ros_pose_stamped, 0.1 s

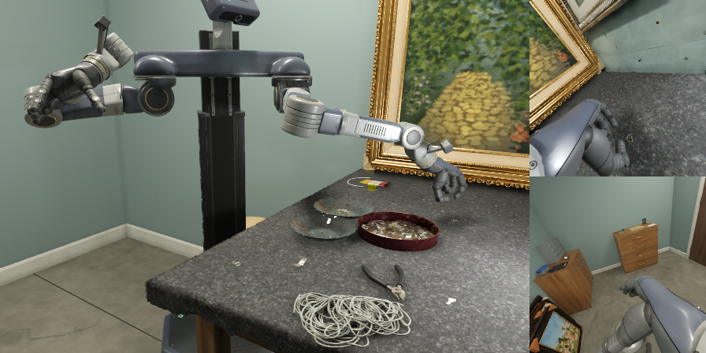R 452 -352 335, 74 20 -64, 26 -97 0, 96, tips 15 -12 123, 21 106 124, 4 106 125, -13 107 122, -28 104 102. L 386 595 58, 16 14 -98, 22 -97 -10, 13, tips 17 -27 106, 17 -66 108, 7 -43 74, -10 -40 66, -21 -39 59. Camera 1298 -120 392, -95 19 -24, 20 98 0
right_pose: {position: {x: 0.4522, y: -0.3517, z: 0.3347}, orientation: {x: -0.898, y: -0.118, z: -0.420, w: 0.055}}
right_gripper: {position: 0.0960}
right_thumb: {thumb_x: 0.0149, thumb_y: -0.0120, thumb_z: 0.1231}
right_index: {index_x: 0.0211, index_y: 0.1056, index_z: 0.1242}
right_middle: {middle_x: 0.0039, middle_y: 0.1063, middle_z: 0.1253}
right_ring: {ring_x: -0.0126, ring_y: 0.1067, ring_z: 0.1216}
right_little: {little_x: -0.0282, little_y: 0.1043, little_z: 0.1022}
left_pose: {position: {x: 0.3855, y: 0.5955, z: 0.0581}, orientation: {x: -0.989, y: -0.105, z: -0.088, w: 0.061}}
left_gripper: {position: 0.0127}
left_thumb: {thumb_x: 0.0175, thumb_y: -0.0272, thumb_z: 0.1064}
left_index: {index_x: 0.0174, index_y: -0.0663, index_z: 0.1079}
left_middle: {middle_x: 0.0066, middle_y: -0.0434, middle_z: 0.0738}
left_ring: {ring_x: -0.0100, ring_y: -0.0400, ring_z: 0.0662}
left_little: {little_x: -0.0211, little_y: -0.0392, little_z: 0.0594}

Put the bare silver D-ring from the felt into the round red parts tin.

right_pose: {position: {x: 0.4523, y: -0.3518, z: 0.3345}, orientation: {x: -0.898, y: -0.118, z: -0.420, w: 0.055}}
left_pose: {position: {x: 0.3854, y: 0.5954, z: 0.0545}, orientation: {x: -0.989, y: -0.105, z: -0.087, w: 0.060}}
left_gripper: {position: 0.0131}
left_thumb: {thumb_x: 0.0174, thumb_y: -0.0269, thumb_z: 0.1062}
left_index: {index_x: 0.0172, index_y: -0.0668, index_z: 0.1081}
left_middle: {middle_x: 0.0066, middle_y: -0.0436, middle_z: 0.0730}
left_ring: {ring_x: -0.0102, ring_y: -0.0404, ring_z: 0.0653}
left_little: {little_x: -0.0212, little_y: -0.0396, little_z: 0.0590}
